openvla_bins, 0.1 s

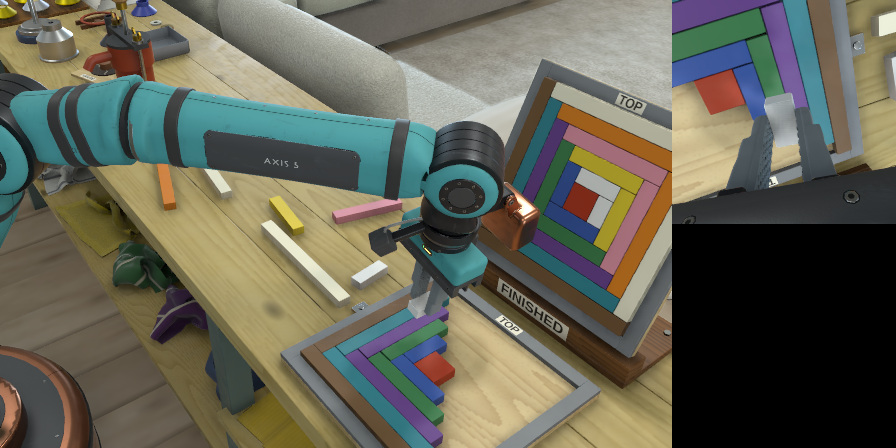R 119 97 903, -9 70 71, -54 -64 55, 20. Base. Camera 719, -1 -80 -60

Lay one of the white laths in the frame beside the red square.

134 139 121 129 125 128 0 128 128 128
